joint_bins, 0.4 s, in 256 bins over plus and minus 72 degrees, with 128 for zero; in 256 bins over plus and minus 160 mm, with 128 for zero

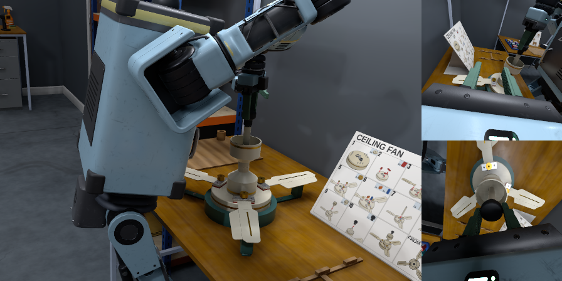R joints 135 10 -112 121 -66 63 143, 289 -9 324, 1 -2 -100, 71 70 -1, 42. L joints 55 63 -53 99 150 -61 94, 426 203 322, -1 -99 -17, -100 1 1, 44. Torso joints 505. Base. Camera -259 -1112 668, 34 88 -34, 94 -34 6

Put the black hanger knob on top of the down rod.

128 128 128 128 128 128 129 91 128 128 128 128 128 128 128 102 128 128 128 128
